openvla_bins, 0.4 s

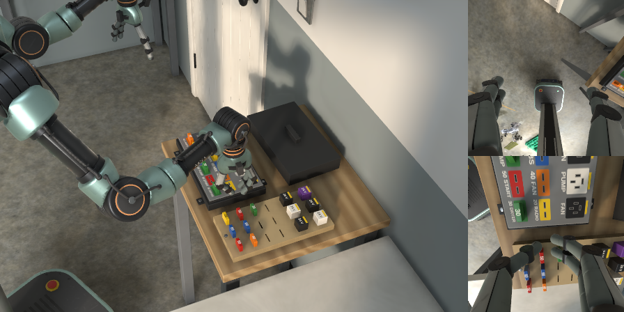R 7 87 1582, 5 68 73, 93 -31 22, 13, tips 0 -15 145, 12 15 146, -12 15 146. L -305 -336 1806, -1 70 71, 75 48 -46, 126, tips 0 75 145, 12 -74 147, -12 -74 147. Base. Camera 1243, 1 -70 -71

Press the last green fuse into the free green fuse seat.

161 155 126 126 126 130 31 128 128 128 128 128 128 128 128 128 128 128 128 128 128 128 255 128 128 128 128 128 128 128 128 128 128 128 128
